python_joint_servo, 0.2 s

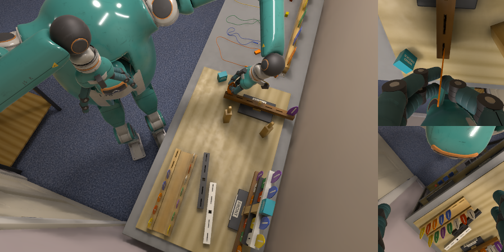R joints 123 45 -60 118 124 -97 4, 263 -16 381, 0 0 -100, -19 98 0, 126, tips 0 -75 146, 12 74 147, -12 74 147. L joints 61 107 -72 112 -60 79 -33, 262 421 129, -35 -26 -90, 69 -73 -6, 0, tips 0 7 145, 12 -6 147, -12 -8 146. Torso joints 469. Base. Camera 664 57 985, -34 15 -93, 41 91 -1
right.servo_j([2.150, 0.789, -1.050, 2.052, 2.166, -1.690, 0.075])
right.gripper.move(0.126)
right.move_thumb(0.000, -0.075, 0.146)
right.move_index(0.012, 0.074, 0.147)
right.move_middle(-0.012, 0.074, 0.147)
left.servo_j([1.060, 1.864, -1.249, 1.957, -1.045, 1.370, -0.571])
left.gripper.move(0.000)
left.move_thumb(0.000, 0.007, 0.145)
left.move_index(0.012, -0.006, 0.147)
left.move_middle(-0.012, -0.008, 0.146)
torso.move(0.469)
base.move(0.000, 0.000, 0.000)

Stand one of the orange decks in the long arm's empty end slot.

left.servo_j([1.053, 1.861, -1.253, 1.954, -1.042, 1.366, -0.539])
left.move_thumb(0.000, -0.006, 0.139)
left.move_index(0.012, 0.005, 0.142)
left.move_middle(-0.012, 0.001, 0.143)
